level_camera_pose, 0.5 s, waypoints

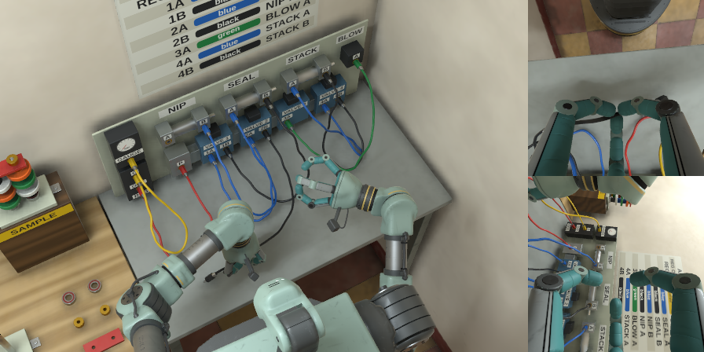R 69 1455 859, -94 0 35, 14 -91 39, 42, tips 0 -29 133, 25 15 132, -25 14 133. L -65 1683 744, 3 100 2, -61 3 -79, 5, tips 0 12 133, 9 -4 131, -9 -4 132. Base. Camera 1761, -1 86 51, 100 1 0
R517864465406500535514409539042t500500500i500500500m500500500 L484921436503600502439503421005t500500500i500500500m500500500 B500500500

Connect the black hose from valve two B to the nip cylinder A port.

Rt500500499i500500501 L483922437503600502433503426000t500494496i493504495m509504494
